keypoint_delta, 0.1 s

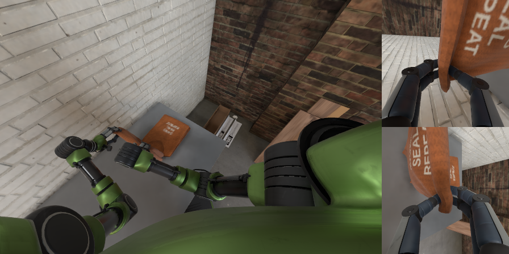R -245 654 265, 3 72 69, 39 -64 66, 4, tips 0 -9 143, 12 12 146, -12 11 146. L -427 654 374, 44 36 82, -19 93 -31, 4, tips 0 10 143, 12 -12 146, -12 -10 146. Base. Head -15 58. Camera 984, 0 85 53, 100 0 0

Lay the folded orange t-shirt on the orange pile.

R503510508503497503500502497t500512495i500490495m500489495 L506505510497504498497513497t500487494i500511495m500510496 B500500500
